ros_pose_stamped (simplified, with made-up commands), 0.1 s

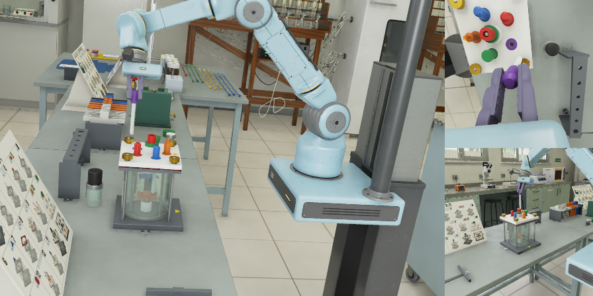R 643 53 1109, -1 42 -91, 100 5 1, 16. Base. Camera 664 1474 1421, -19 -94 -29, -98 16 12
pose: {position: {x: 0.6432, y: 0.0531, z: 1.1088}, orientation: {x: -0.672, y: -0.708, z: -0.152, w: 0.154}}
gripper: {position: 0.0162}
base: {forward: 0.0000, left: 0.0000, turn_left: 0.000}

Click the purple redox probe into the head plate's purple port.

pose: {position: {x: 0.6285, y: 0.0794, z: 1.0920}, orientation: {x: -0.622, y: -0.751, z: -0.141, w: 0.169}}
gripper: {position: 0.0095}
base: {forward: 0.0000, left: 0.0002, turn_left: 0.000}
